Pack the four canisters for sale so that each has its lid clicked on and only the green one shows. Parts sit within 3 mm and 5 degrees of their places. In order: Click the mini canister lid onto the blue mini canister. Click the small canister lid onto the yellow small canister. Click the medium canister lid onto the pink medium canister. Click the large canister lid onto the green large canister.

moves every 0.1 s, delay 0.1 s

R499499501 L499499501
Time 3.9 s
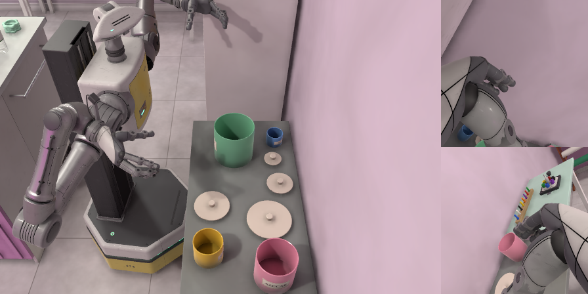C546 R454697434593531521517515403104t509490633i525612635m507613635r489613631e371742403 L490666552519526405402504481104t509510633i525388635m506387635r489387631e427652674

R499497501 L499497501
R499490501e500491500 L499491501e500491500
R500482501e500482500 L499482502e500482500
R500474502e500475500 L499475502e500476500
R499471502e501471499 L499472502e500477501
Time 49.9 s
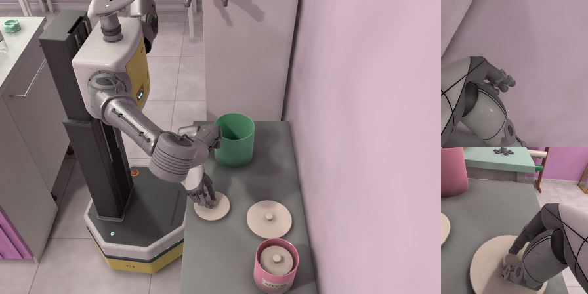C546 R493776449544589484468499405007t516534634i518566635m507547574r489544565e470685416 L490646552519526405402504481104t509510633i525388635m506387635r489387631e427632675

R499483500t503528489i503473488m500500497r500501497
R501470498t503529489i504472488m500500497
R504458493500499500500t503529489m500500497r500501498e476466491
R510453486500498500500t503529489m500501498e466462488
R516454478500498500500t503529489r500502499
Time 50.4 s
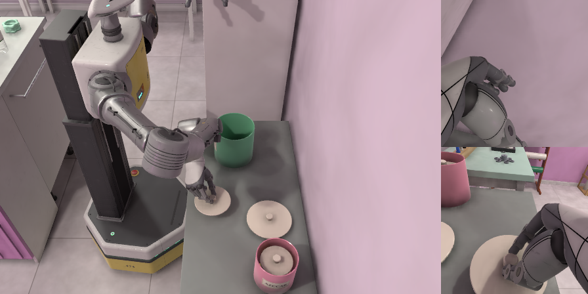C546 R494766447544589485468499405006t516534634i518567635m507547569r489545561e464676414 L490646552519526405402504481104t509510633i525388635m506387635r489387631e427632675

R522460470t503529489m500501499
R526468463500499500500t503528489
R530476459500498499500t503528489
R531482457500498499500t503528489
R532486456t503528489
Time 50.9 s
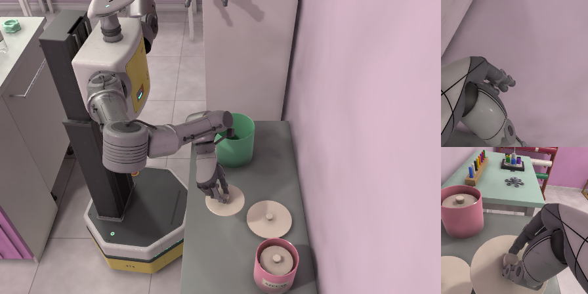C546 R505748432543589487471500404007t516534634i518567635m507548568r489547560e443665406 L490646552519526405402504481104t509510633i525388635m506387635r489387631e427632675

R532489456499498499500t503528489
R532490456t503528489
R532491456t503528489e499499500
R532492455500499499500t504528489
R533493456t504528489
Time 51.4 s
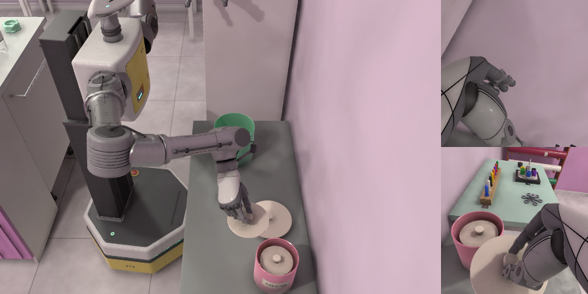C546 R522742409544589488473500404007t516534634i518567635m507548568r489547560e436665404 L490646552519526405402504481104t509510633i525388635m506387635r489387631e427632675

R532496457499499499500t504528489
R530499460499498499500t504528489
R524504468t504528489
R515509479t504528489
R507510491499499499500t504528489
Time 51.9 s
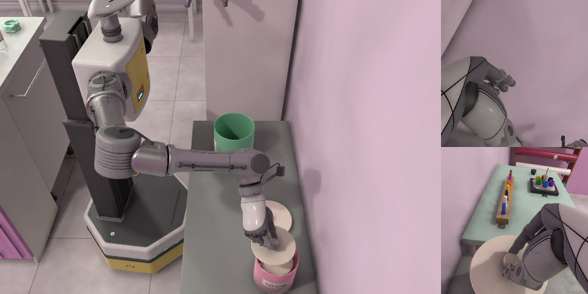C546 R537741388544589490476501403007t516534634i518567635m507548568r489547560e441667405 L490646551519526405402504481104t509510633i525388635m506387635r489387631e427632675

R502506498t504528489
Rt504528489
Rt504528489
Rt504528489
R499501501t504528489
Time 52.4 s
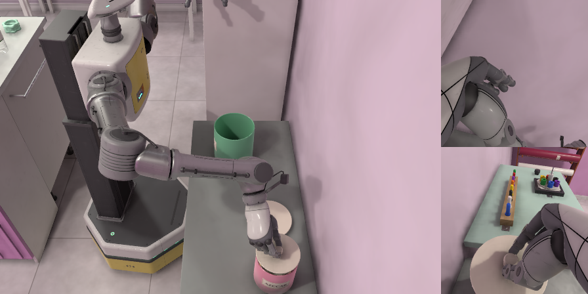C546 R539744385545589489477500403007t516534634i518567635m507548568r489547560e443669405 L490646552519526405402504481104t509510633i525388635m506387635r489387631e427632675

R499503501t504528489
R500505501t504528489
R500506502t504528489
R499506502t504528489
R499504501t504528489
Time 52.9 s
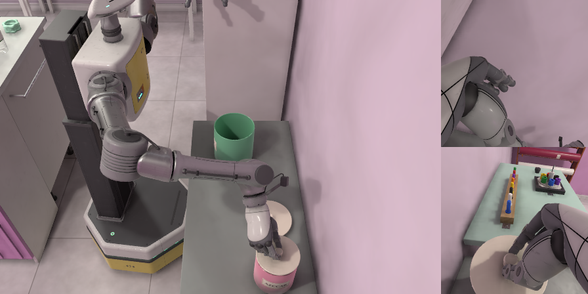C546 R540747385545589489477500403007t516534634i518567635m507548568r489547560e444670405 L490646551519526405402504481104t509510633i525388635m506387635r489387631e427632675

R499503501t504528489
R499504501t504528489
R499506501
R499509501
R499513501
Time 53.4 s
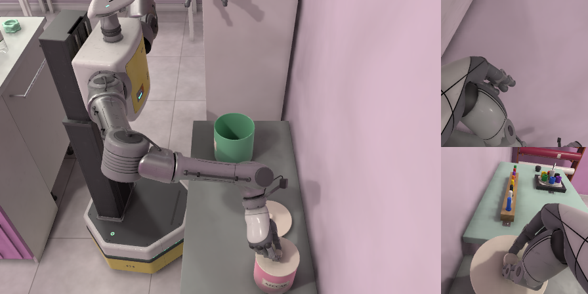C546 R540749385545588489477500403007t516535634i518567635m507548568r489547560e444671405 L490646552519526405402504481104t509510633i525388635m506387635r489387631e427632675

R499517500
R499518500t503527489
R499518500t503527489
R499518499t503526490
Rt503526490
Rt503526490
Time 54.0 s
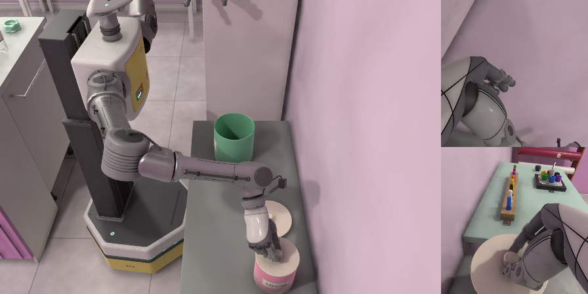C546 R540749386546588489476500403006t516536633i518568635m507548568r489547560e445671405 L489646553519526405402504481104t509510633i525388635m506387635r489387631e427632674

R499512499t503526490e505500502
R499503499t503526490
R499489500501498502500t503526490
R498474503501496501500t503527490
R496459512500494500500t503528489
R492453526500492499500t503528489
